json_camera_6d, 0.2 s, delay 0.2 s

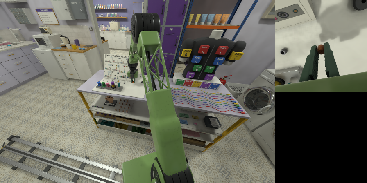R -51 -102 1066, 0 76 65, 98 14 -16, 15. Base. Head -16 40. Camera 1495, 0 -77 -64
{"arm": {"position": [-0.051, -0.102, 1.066], "rotation": [0.217, -0.630, 0.745, 0.976, 0.142, -0.164], "gripper": 0.015}, "base": [0.000, 0.000, 0.000], "head": [-0.273, 0.697]}

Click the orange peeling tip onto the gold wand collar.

{"arm": {"position": [-0.114, -0.123, 1.003], "rotation": [0.217, -0.629, 0.747, 0.976, 0.141, -0.165], "gripper": 0.008}, "base": [0.000, 0.000, 0.000], "head": [-0.274, 0.697]}
